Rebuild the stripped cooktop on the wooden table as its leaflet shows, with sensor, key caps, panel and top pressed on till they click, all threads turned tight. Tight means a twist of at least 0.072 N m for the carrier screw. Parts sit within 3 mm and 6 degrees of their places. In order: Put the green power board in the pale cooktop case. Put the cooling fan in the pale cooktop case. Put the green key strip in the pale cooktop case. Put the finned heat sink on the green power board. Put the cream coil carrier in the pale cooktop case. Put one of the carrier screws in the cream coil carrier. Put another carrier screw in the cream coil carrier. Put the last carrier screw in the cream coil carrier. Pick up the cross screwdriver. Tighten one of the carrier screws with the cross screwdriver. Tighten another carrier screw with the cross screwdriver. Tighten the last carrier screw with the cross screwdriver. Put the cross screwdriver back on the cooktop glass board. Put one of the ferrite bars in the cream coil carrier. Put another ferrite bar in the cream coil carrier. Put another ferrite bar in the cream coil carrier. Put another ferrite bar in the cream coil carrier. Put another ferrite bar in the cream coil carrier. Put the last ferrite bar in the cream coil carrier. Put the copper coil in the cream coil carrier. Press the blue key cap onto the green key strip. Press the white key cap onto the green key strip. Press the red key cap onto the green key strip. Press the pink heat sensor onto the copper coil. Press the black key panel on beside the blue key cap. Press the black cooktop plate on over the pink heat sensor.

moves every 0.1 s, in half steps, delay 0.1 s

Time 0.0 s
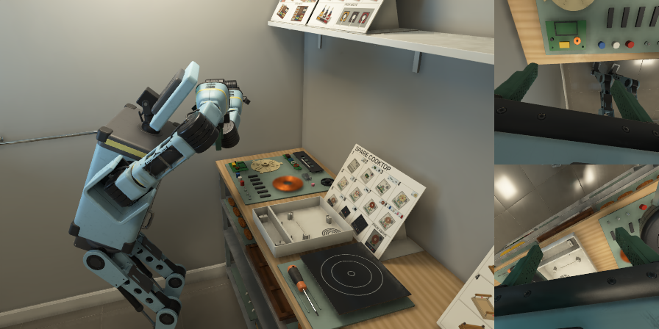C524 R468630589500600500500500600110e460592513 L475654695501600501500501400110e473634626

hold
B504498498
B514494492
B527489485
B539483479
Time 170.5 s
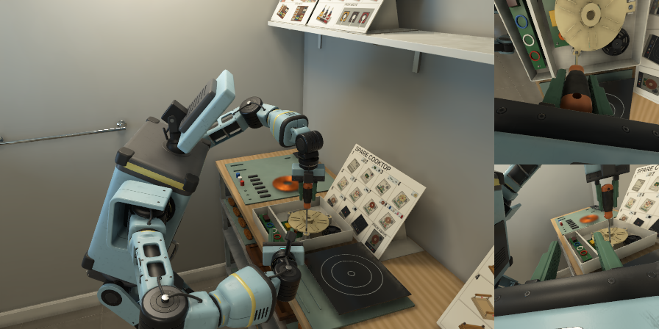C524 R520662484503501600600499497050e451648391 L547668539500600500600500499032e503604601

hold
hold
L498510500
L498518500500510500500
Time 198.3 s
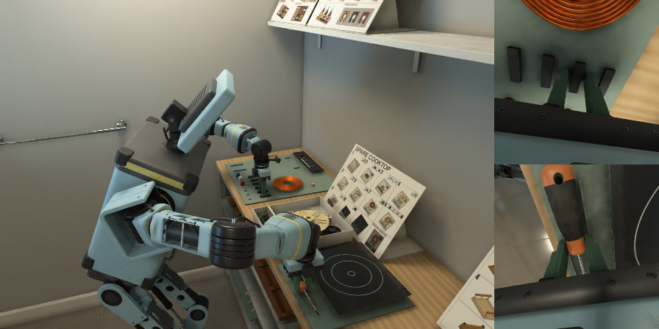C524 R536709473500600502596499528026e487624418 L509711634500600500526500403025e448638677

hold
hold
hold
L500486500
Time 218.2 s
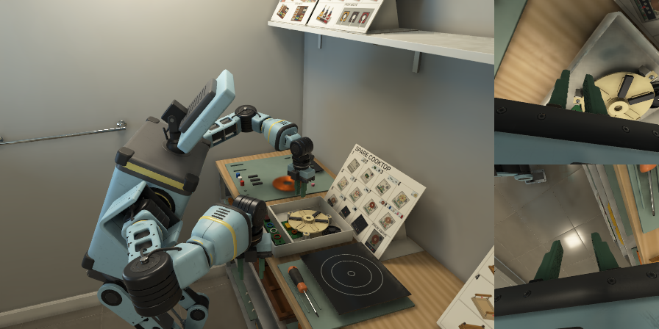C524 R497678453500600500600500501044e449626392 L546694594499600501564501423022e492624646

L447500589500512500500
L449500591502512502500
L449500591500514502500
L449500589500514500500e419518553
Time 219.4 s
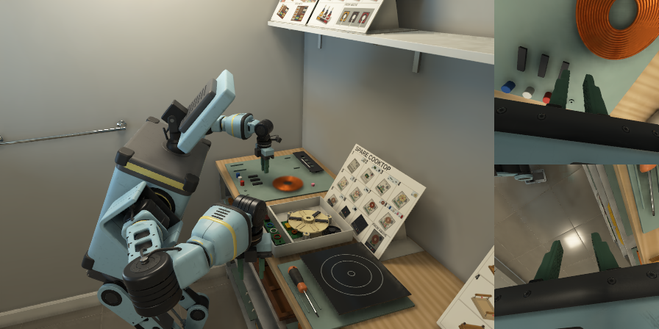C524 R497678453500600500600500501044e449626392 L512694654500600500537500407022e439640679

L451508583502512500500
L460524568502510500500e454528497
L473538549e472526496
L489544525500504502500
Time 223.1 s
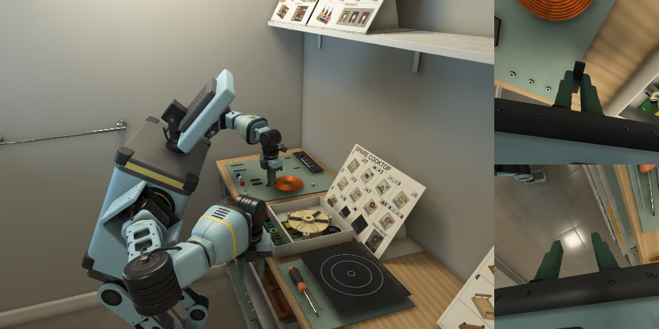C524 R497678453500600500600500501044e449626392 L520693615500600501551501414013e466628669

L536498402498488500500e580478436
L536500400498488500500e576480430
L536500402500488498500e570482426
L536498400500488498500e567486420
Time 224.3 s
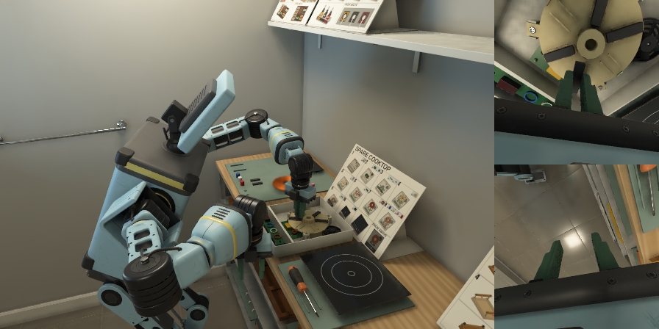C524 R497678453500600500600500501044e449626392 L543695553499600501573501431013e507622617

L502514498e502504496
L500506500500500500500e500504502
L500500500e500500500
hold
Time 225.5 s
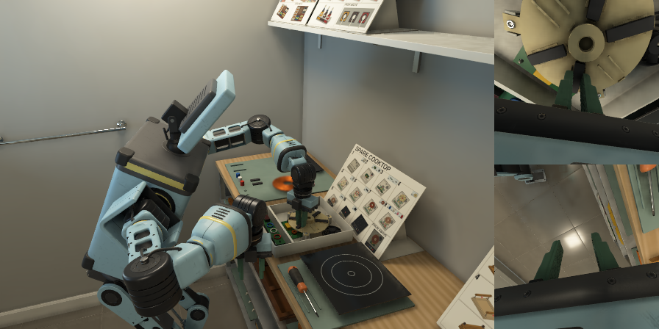C524 R497678453500600500600500501044e449626392 L544703551498600499573501432013e508627616

L500500500500500500510
L500500500500500500509
hold
hold
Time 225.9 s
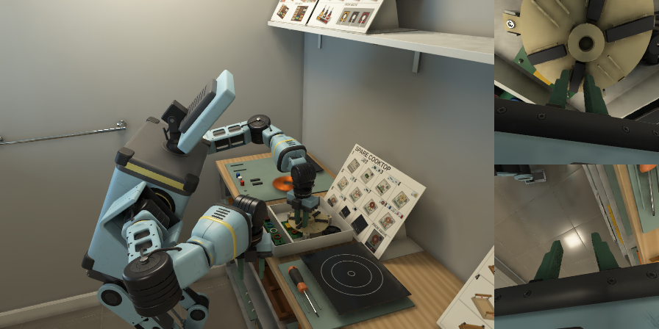C524 R497678453500600500600500501044e449626392 L544703551498600499573501432022e508627616

L500486502
L500462504
L491452524500504500500
L479462557500508500500
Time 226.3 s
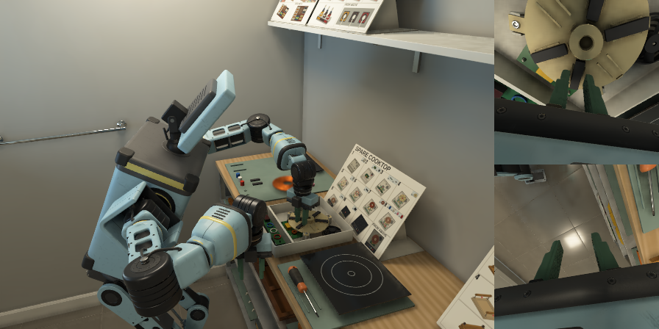C524 R497678453500600500600500501044e449626392 L544699551498600499573501432022e507625616

L469480582500512500500e468480576
L467492594500514500500
L464498596500514500500
L464502598502516500500
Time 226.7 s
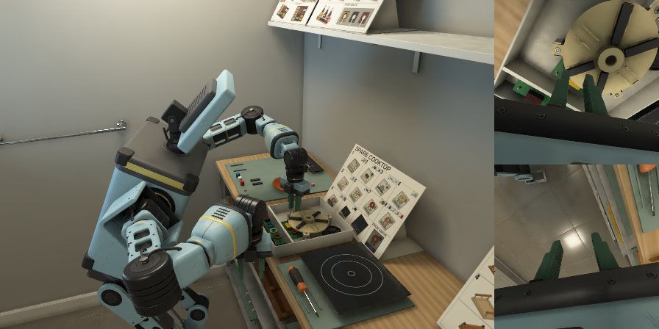C524 R497678453500600500600500501044e449626392 L538694567498600499567501426022e500621632

L464500598502516500500e443506583
L464500598500514500500e437506579
L464500596500514500500e434508572
L466500596502514500500
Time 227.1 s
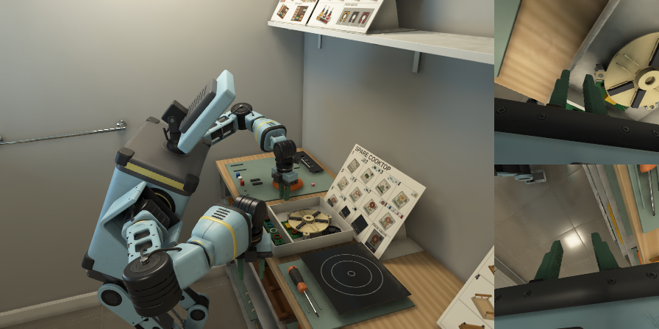C524 R497678453500600500600500501044e449626392 L530694589499600499558500419022e488623652

L464500596502514500500
L464500596500514500500
L464500596500516500500
L464500598502516500500
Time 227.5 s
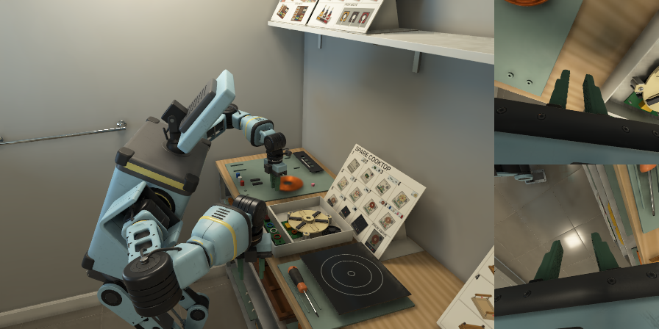C524 R497678453500600500600500501044e449626392 L522694610499600499548500413022e470627667

L466500598502514500500
L466500598502514500500
L464500596502514500500
L464500596502514500500
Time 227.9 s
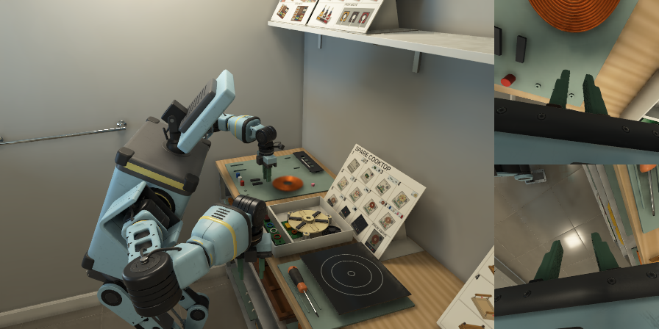C524 R497678453500600500600500501044e449626392 L514694632499600500538500407022e451635676

L467508588500514500500
L474524575500512500500
L483538553502508500500
L491544525
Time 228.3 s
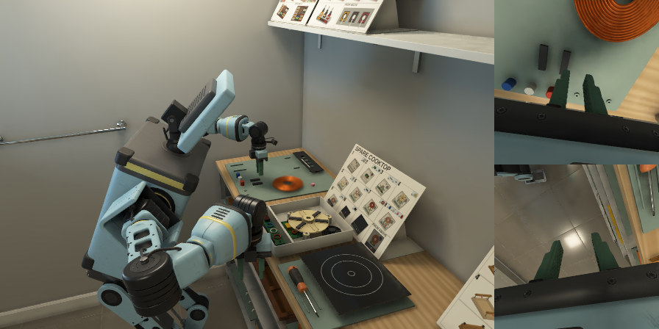C524 R497678453500600500600500501044e449626392 L507696651500600499528499404022e435642679

L498536508
L500516502
hold
hold
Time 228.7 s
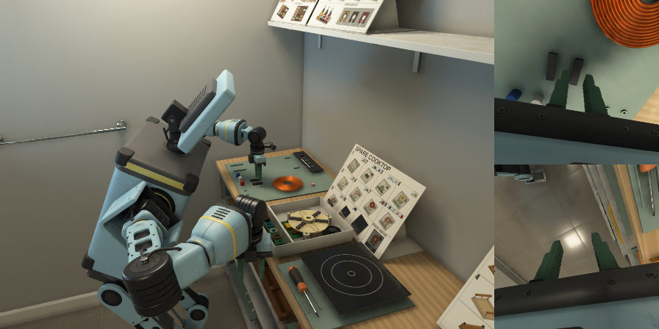C524 R497678453500600500600500501044e449626392 L505703655500600500526500404022e433643679

L496516496500500500503
L490532493498502500500
L492534496
L498530500500500500500
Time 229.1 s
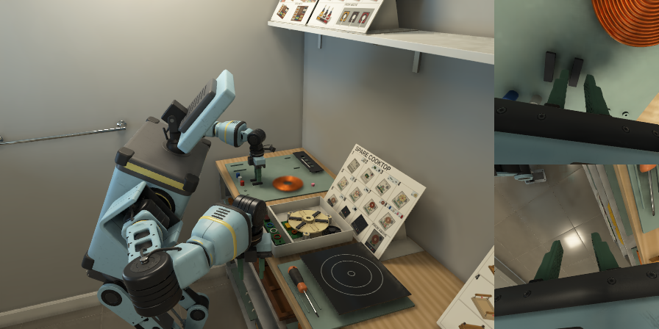C524 R497678453500600500600500501044e449626392 L504707654500600500526500403025e432644679

L500518500
L500506500
hold
hold
L500500500500500500475
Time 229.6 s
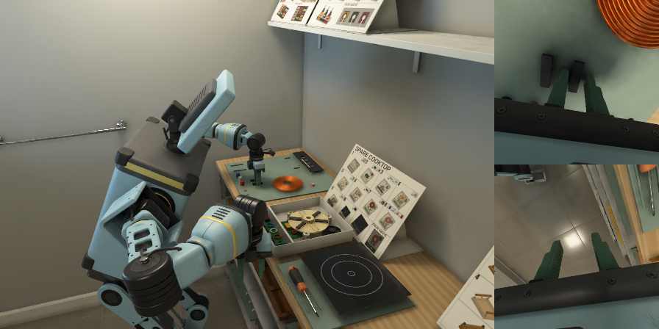C524 R497678453500600500600500501044e449626392 L504711654499600500526500403025e432644679

hold
hold
hold
L500486500
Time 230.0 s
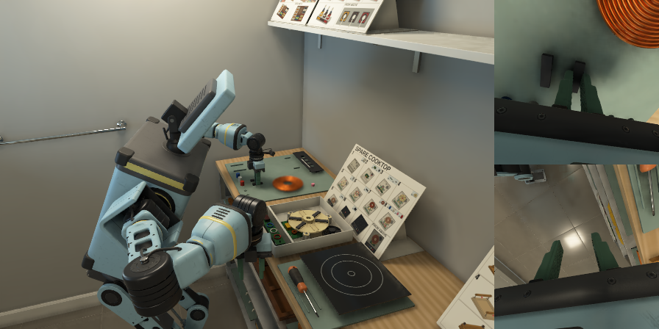C524 R497678453500600500600500501044e449626392 L504711654499600500526500403013e432644679

L500460500
L504438492500502500500
L509426480500508500500
L520436457500518500500
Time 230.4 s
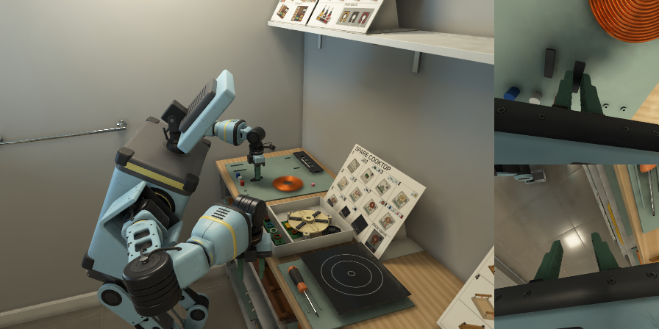C524 R497678453500600500600500501044e449626392 L505701653500600500524500403013e432643679

L534462430500528500500
L543482412500536502500
L545494406500540502500
L545500408500538500500e590468475
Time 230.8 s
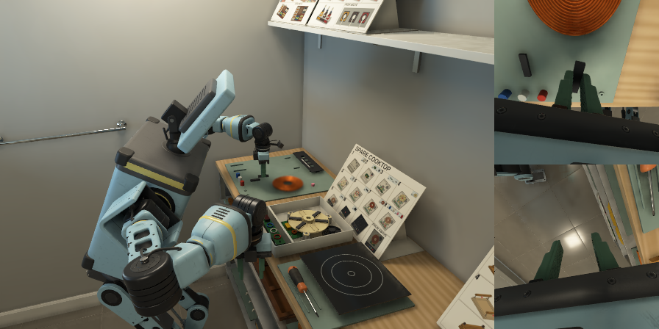C524 R497678453500600500600500501044e449626392 L512693637499600500501500400013e445639678

L543502408500538498500e588468469
L545500406498540498500e588472459
L545502406498538500500e587480453
L545500406500538500500e587482447
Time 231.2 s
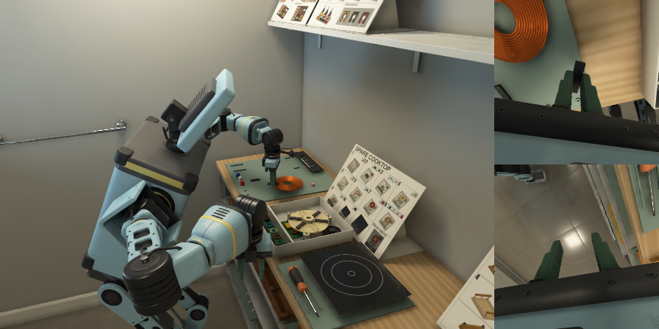C524 R497678453500600500600500501044e449625392 L522693617499600500472500404013e464632671

L545498406500538500500e584482441
L545498406498538498500e578484436
L545500406498540498500
L545500408500538500500
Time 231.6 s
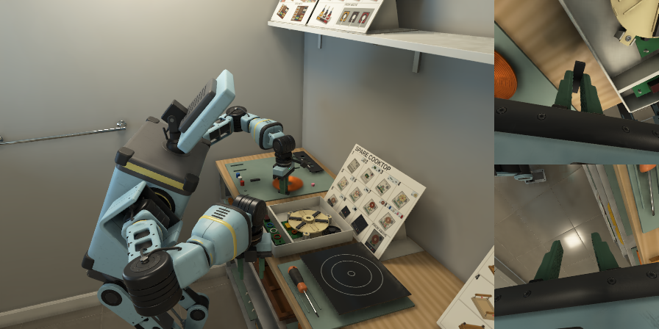C524 R497678453500600500600500501044e449626392 L532693596500600500445500417013e483628657

L545500406500538500500
L545500406500538498500e559498417
L545500406500540498500e553496413
L545500408500538498500e545502414
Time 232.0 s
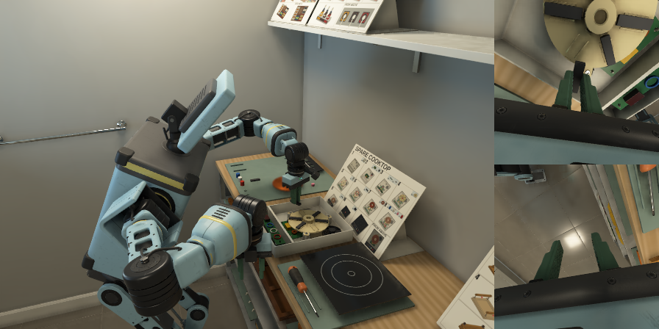C524 R497678453500600500600500501044e449626392 L543693575500600501423500437013e498628640

L545500408500538500500e541508408
L543502410500538500500e535510406
L541510416500536498500e527512411
L532518438500526498500
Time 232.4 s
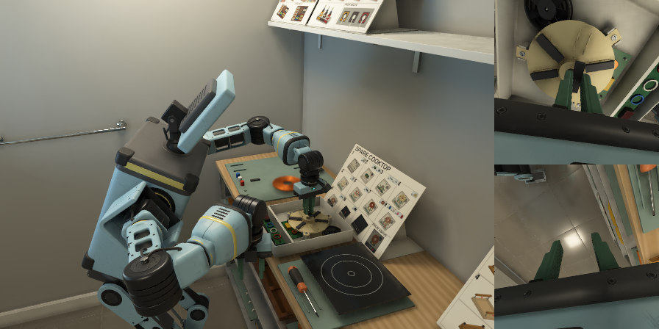C524 R497678453500600500600500501044e449626392 L552694555499600501408500462013e507629619

L518530465500514498500
L507530488
L502516500498502500500
hold
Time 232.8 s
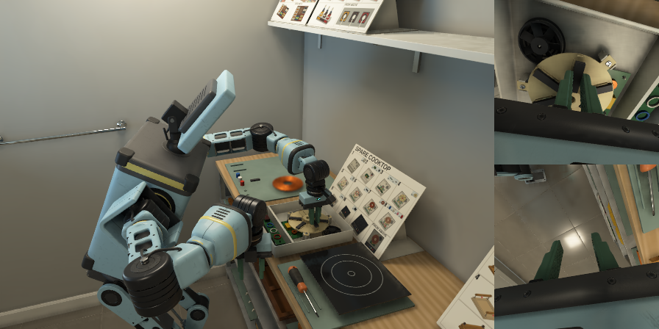C524 R497678453500600500600500501044e449626392 L556699548500600501404501471013e510633608

hold
hold
L500510500500498500500
L498518498
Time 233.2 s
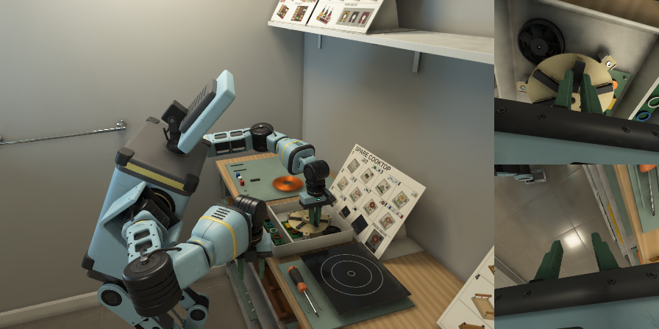C524 R497678453500600500600500501044e449626392 L556700548500600501404500472013e510633609

L498518498
L500512500
hold
L500508500
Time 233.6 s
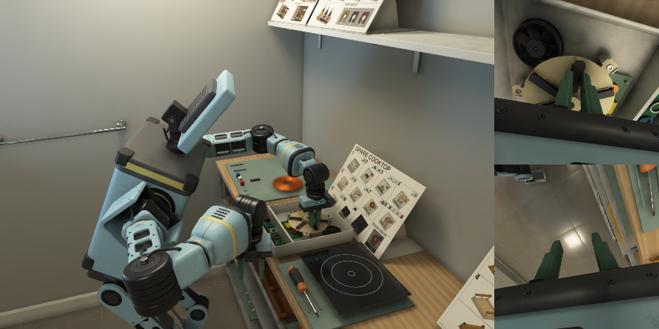C524 R497678453500600500600500501044e449626392 L556702548500600500404500471013e510635608

hold
hold
L500498500
L500492502
L502490502
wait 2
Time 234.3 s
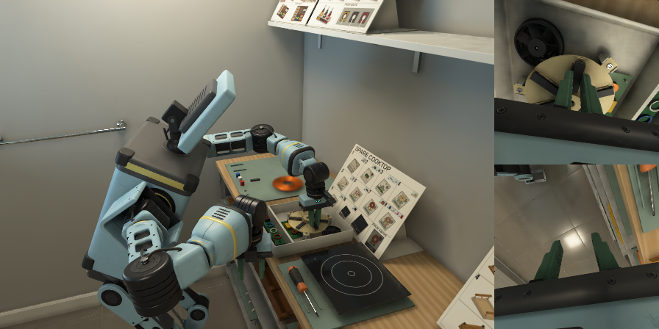C524 R497678453500600500600500501044e449626392 L556701548500600500404500471013e510635609

hold
L500508500
L500514500
L500512500
hold
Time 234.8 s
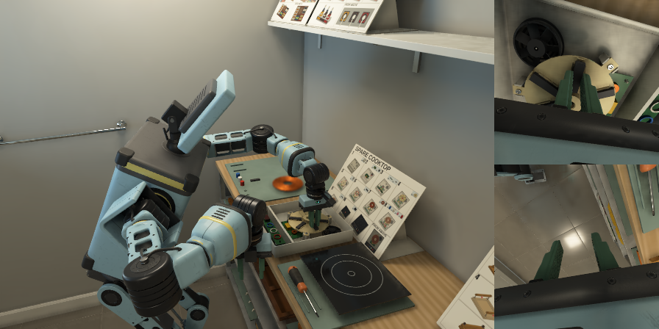C524 R497678453500600500600500501044e449626392 L556703548500600501404500471013e510635609

hold
hold
L500500500502500500510
L500500500502500500509
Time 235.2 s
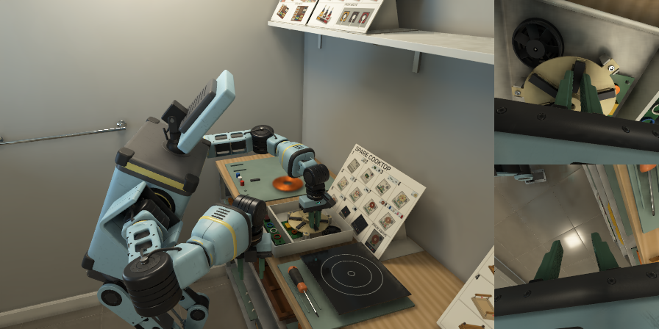C524 R497678453500600500600500501044e449626392 L556703548500600501404500471013e510636609

hold
hold
L498486500
L498460504500498500500
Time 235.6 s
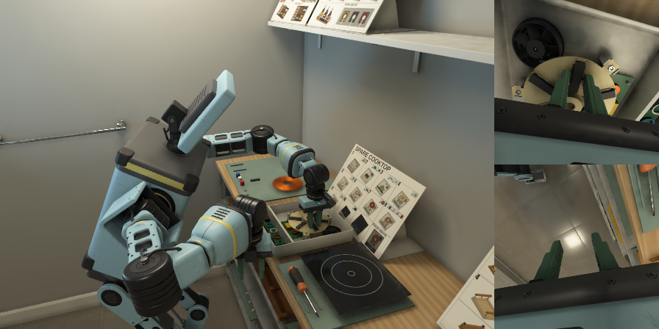C524 R497678453500600500600500501044e449626392 L556703548500600502404501471022e510636608

L489450525498490500500e492468532
L474462561498478500500e482464567
L461480586500468500500
L456492596500464500500
